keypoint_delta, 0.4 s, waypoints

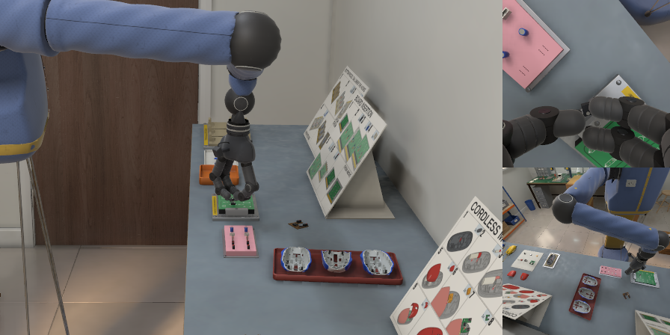R -27 707 2089, -4 100 1, -71 -3 70, 0, tips 0 -12 158, 15 12 161, -15 7 159. Base. Camera 1554, 1 29 96, 100 -2 0

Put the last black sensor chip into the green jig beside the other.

R498503597493501501519500513t500503498i500495497m500501501 B500500500
